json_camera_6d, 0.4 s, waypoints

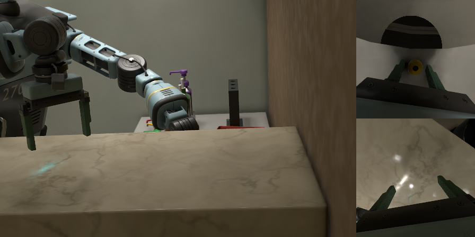R -243 37 1129, 7 95 30, -82 22 -53, 110. L 26 213 1673, 4 86 51, 99 -9 7, 54. Base. Camera 705, -7 -95 -29
{"right": {"position": [-0.243, 0.037, 1.129], "rotation": [0.572, 0.206, -0.794, -0.817, 0.223, -0.531], "gripper": 0.110}, "left": {"position": [0.026, 0.213, 1.673], "rotation": [-0.104, -0.507, 0.856, 0.994, -0.091, 0.067], "gripper": 0.054}, "base": [0.000, 0.000, 0.000]}

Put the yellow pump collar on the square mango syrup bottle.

{"right": {"position": [-0.243, 0.037, 1.129], "rotation": [0.572, 0.207, -0.794, -0.817, 0.223, -0.531], "gripper": 0.110}, "left": {"position": [0.025, 0.213, 1.672], "rotation": [-0.104, -0.507, 0.856, 0.994, -0.091, 0.067], "gripper": 0.033}, "base": [0.000, 0.000, 0.000]}
